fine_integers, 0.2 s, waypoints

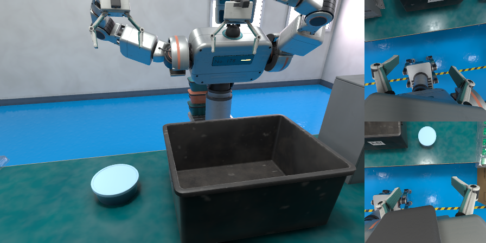R 425 -523 372, 30 -1 -95, 16 -99 6, 144. L 431 -90 337, 9 -6 -99, -35 -94 3, 144. Camera 1294 -434 487, -89 14 -44, 16 99 -1
42504,-52282,37182,30607,2549,4765,14388,43081,-9007,33682,30437,-5439,1530,14398

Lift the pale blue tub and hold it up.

44716,-53155,33182,30130,3197,6327,14393,43962,-10591,30682,29544,-8003,2303,14400
